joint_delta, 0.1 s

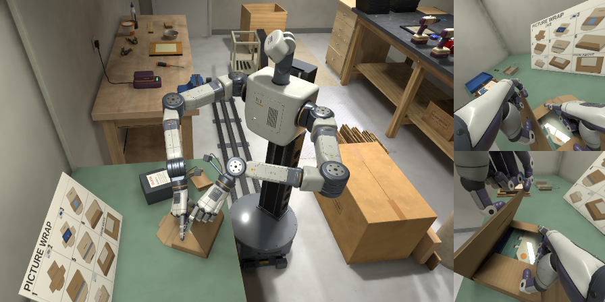R joints 86 19 -104 72 98 -30 39, 641 61 900, -23 47 -85, 93 37 -5, 61, tips 14 18 107, 22 143 97, 6 44 75, -10 40 66, -21 39 60. L joints 89 38 -88 98 45 -65 87, 674 117 1012, 24 -24 -94, -96 -22 -19, 29, tips 7 -17 106, 19 -80 108, 6 -43 74, -10 -40 66, -21 -39 60. Torso joints 669. Camera 1154 628 1900, -59 -49 -64, -66 75 4

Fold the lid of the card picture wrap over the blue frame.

R497496500492504495498499t499499500i496499500m500500500r500500501l500500500 L464466509457499482574501t512502500i497502499m501500500r500500499l501500500 T499
